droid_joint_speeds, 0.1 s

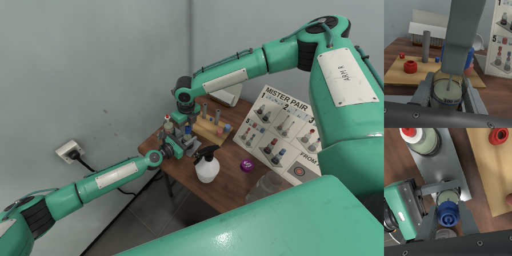R joints 102 32 -121 103 94 -63 44, 566 -146 128, 1 0 -100, 40 -92 0, 33. L joints 47 19 -86 89 117 9 113, 570 -162 71, 44 -89 -12, -90 -44 -1, 45. Torso joints 630. Base. Head -18 49. Camera 130 -25 667, 62 -20 -76, -31 -95 0

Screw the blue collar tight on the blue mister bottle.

[-0.02, 0.05, 0.03, 0.06, -0.07, 0.06, 2.25, 1.00, 0.01, 0.00, -0.01, 0.00, 0.01, 0.01, 0.00, 0.68, -0.001, 0.000, 0.000, 0.00, 0.00, 0.00]
